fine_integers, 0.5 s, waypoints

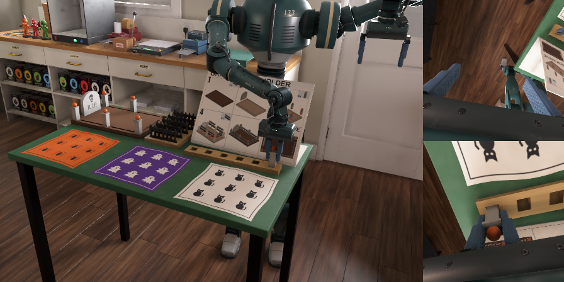R 502 75 55, 0 -1 -100, -16 -99 1, 25. L 374 371 373, 0 0 -100, 0 -100 0, 110. Base. Camera 1658 127 634, -88 -21 -42, -24 97 2
50236,7530,5490,31246,-2572,-60,2519,37397,37102,37343,-31412,-23,-5,11000,0,0,0

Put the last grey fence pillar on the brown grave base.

50236,7530,7090,31244,-2545,-63,27,37423,37070,37375,-31412,-22,-4,11000,3,-7,-2
